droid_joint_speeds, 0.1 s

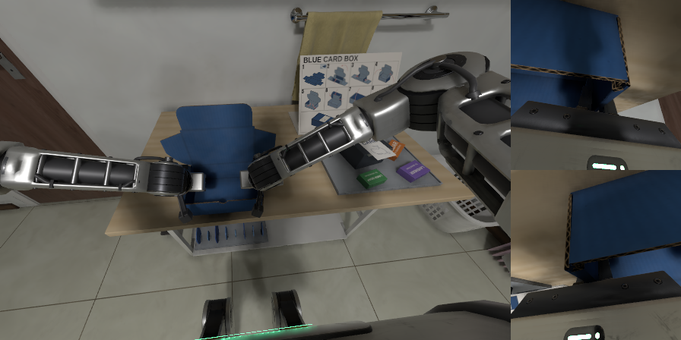R joints 92 17 -124 108 44 -65 111, 457 -51 25, 54 0 -84, 0 100 0, 9. L joints 86 40 -117 117 36 -69 94, 459 160 35, 56 7 -83, 1 100 9, 12. Torso joints 363. Base. Head -6 49. Camera 116 -7 474, 66 -7 -75, -10 -100 0

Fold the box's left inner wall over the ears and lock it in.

[-0.01, -0.01, 0.00, -0.02, 0.01, 0.01, -0.01, 1.00, -0.04, -0.04, -0.11, -0.10, -0.10, 0.13, 0.08, 0.93, 0.002, 0.000, 0.000, 0.00, 0.00, 0.00]
